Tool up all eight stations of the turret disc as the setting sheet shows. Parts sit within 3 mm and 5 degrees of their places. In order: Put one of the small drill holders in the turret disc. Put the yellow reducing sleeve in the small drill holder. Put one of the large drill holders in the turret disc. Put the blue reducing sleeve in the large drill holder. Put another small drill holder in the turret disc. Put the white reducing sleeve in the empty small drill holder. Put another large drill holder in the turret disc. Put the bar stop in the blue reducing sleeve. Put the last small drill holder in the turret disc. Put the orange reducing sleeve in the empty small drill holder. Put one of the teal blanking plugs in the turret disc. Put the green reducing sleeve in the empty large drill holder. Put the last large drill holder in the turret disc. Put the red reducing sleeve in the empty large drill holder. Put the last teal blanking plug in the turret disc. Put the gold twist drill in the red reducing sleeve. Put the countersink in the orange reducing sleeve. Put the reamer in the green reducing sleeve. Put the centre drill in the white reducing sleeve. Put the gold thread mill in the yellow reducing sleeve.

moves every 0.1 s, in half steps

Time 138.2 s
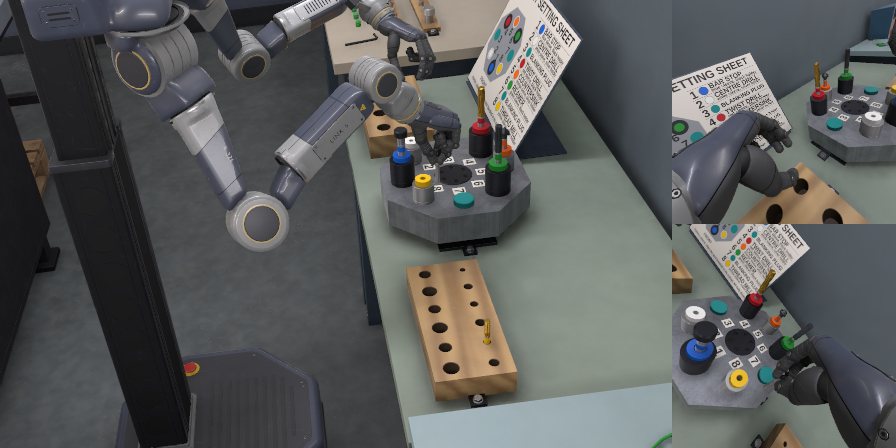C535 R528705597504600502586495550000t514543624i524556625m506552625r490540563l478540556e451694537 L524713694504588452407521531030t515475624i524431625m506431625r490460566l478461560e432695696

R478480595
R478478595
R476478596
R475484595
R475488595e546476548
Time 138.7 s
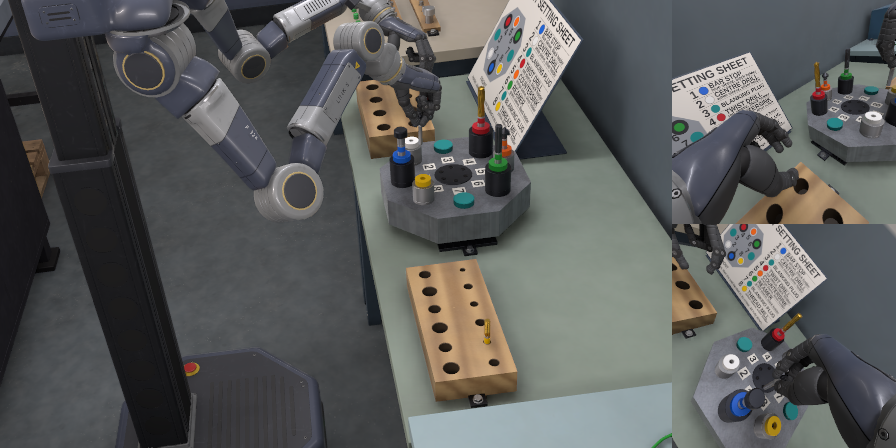C535 R522700625504600502586495550000t514543624i524556625m506552625r490540563l478540556e464689548 L524713694504588452407521531030t515475624i524431625m506431625r490460566l478461560e432695696

R477500592e537478549
R481514582e523484547
R485526553
R492530525
R495522506
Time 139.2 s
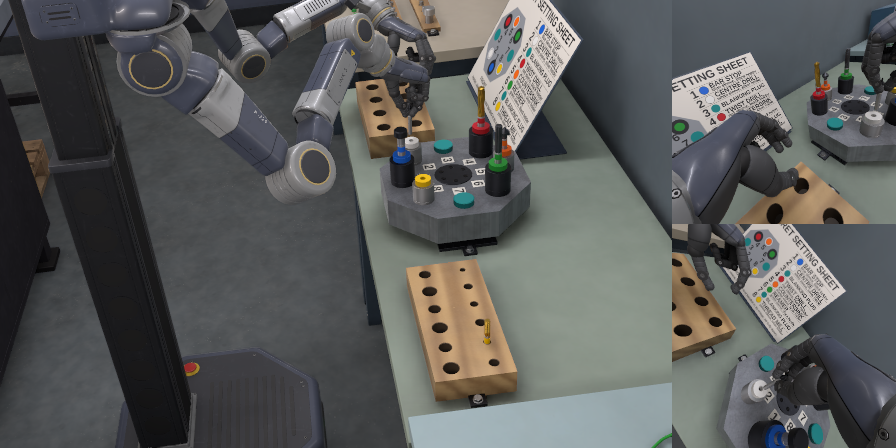C535 R518706641504600502586495550000t514543624i524556625m506552625r490540563l478540556e469687558 L524713694504588452407521531030t515475624i524431625m506431625r490460566l478461560e432695696

R497506500
hold
hold
hold
R500508497
R500516497
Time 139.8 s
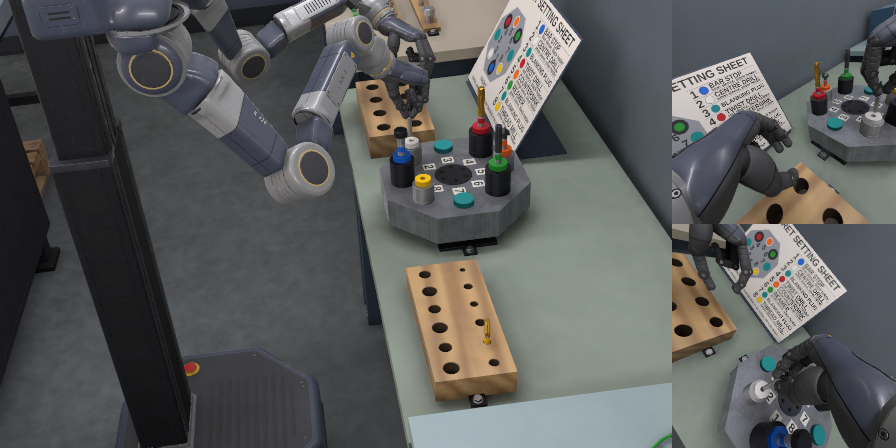C535 R519707641504600502586495550000t514543624i524556625m506552625r490540563l478540556e468687558 L524713694504588452407521531030t515475624i524431625m506431625r490460566l478461560e432695696

R500520497
R500522497
R498530496
R497534495
R497530495
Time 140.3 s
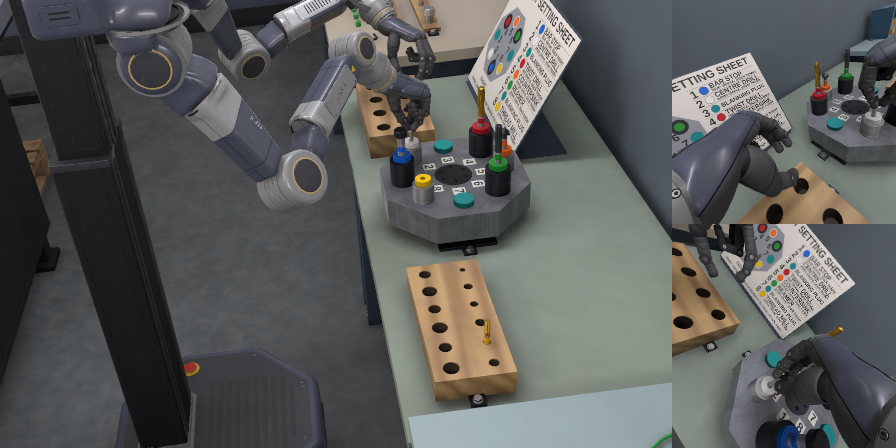C535 R519715640504600502586495550000t514543624i524556625m506552625r490540563l478540556e465690557 L524713694504588452407521531030t515475624i524431625m506431625r490460566l478461560e432695696

R498522496
R497512497
R497504497
hold
hold
R499498499t501501500i499499500m500501500
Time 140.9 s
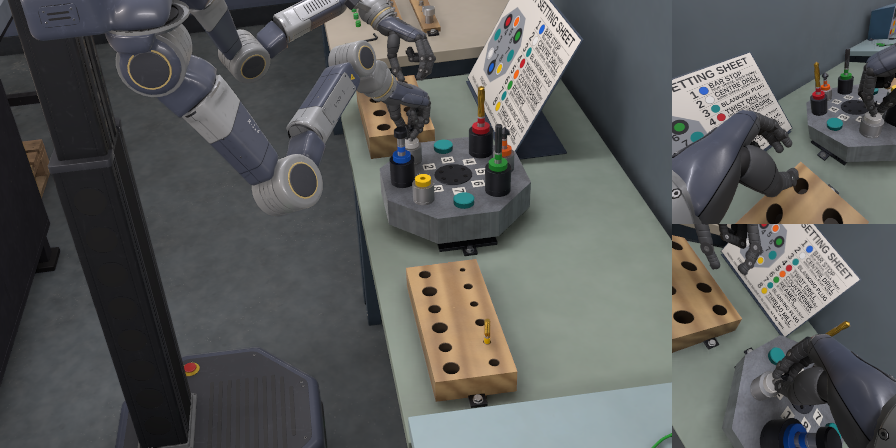C535 R519718640505600503586495550000t514543624i524556625m506551625r490540563l478540556e463691556 L524713694504588452407521531030t515475624i524431625m506431625r490460566l478461560e432695696

Rt501496500i499502500m500505500r500500501l500499501
R499498499t501490500i500505500m500510500r500500502l500500502
R501498499t500488500i500506500m500510500l500500502
Ri500506500m501509501r500500502
Rt500496500i500503500m500504500
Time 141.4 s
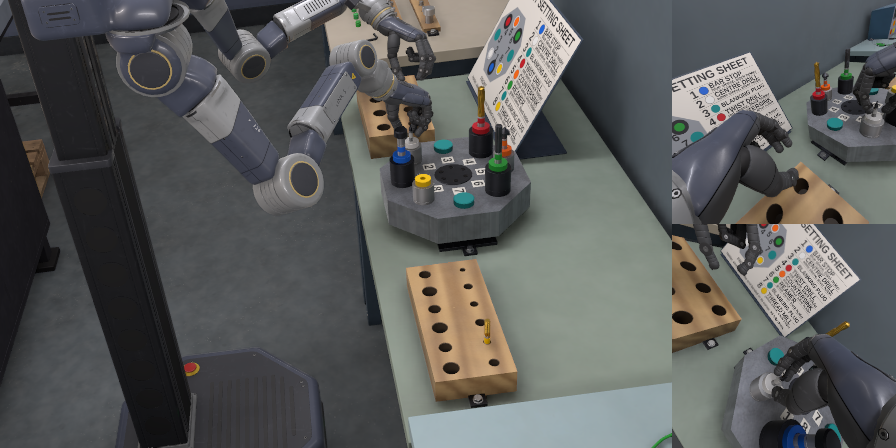C535 R519718640504600502586495550016t515532624i524562625m506562625r490540565l478540559e464691556 L524713694504588452407521531030t515475624i524431625m506431625r490460566l478461560e432695696

Rm500501500l501499501
R499498499m500499500
hold
hold
hold
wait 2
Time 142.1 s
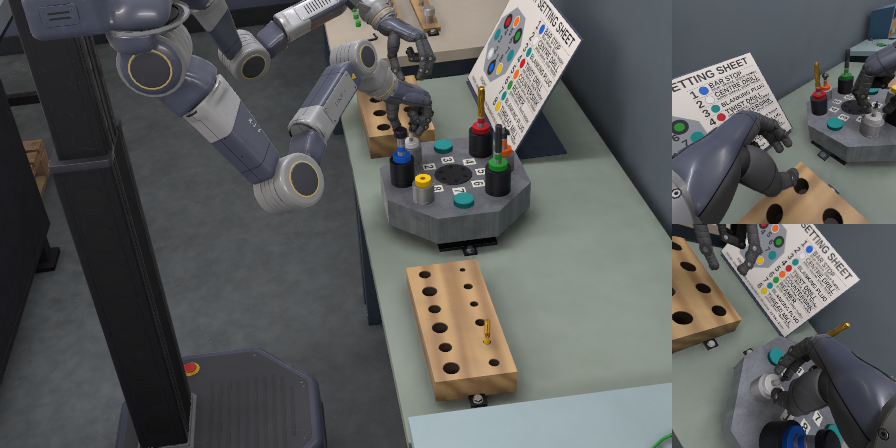C535 R519718640504600502586495550017t515531624i524563625m506563625r490540566l479539560e464691556 L524713694504588452407521531030t515475624i524431625m506431625r490460566l478461560e432695696

R497476497t500496500i500503500m500504500
R498450496
R502430486e530478497
R504424469t500499500
R508440440
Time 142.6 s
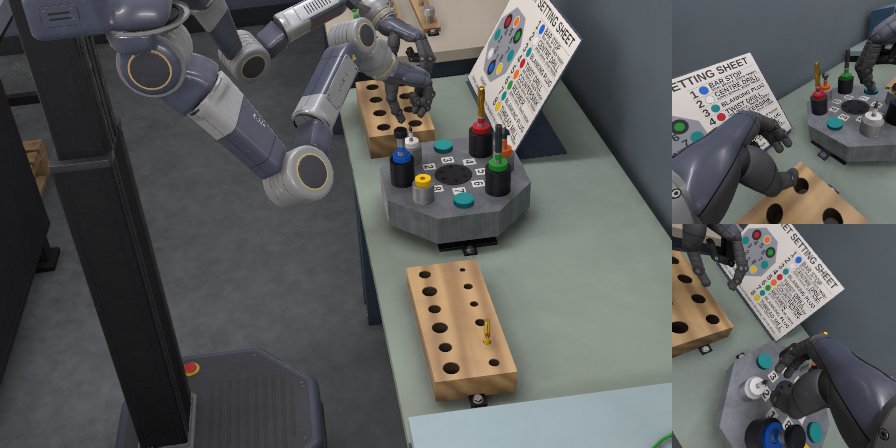C535 R520704637505600503586495550024t515527624i524566625m506567625r490540566l479539560e468687556 L524713694504588452407521531030t515475624i524431625m506431625r490460566l478461560e432695696

R513464413
R515488398
R516504394e460520443
R516516394e453520448
R515520396e448520456
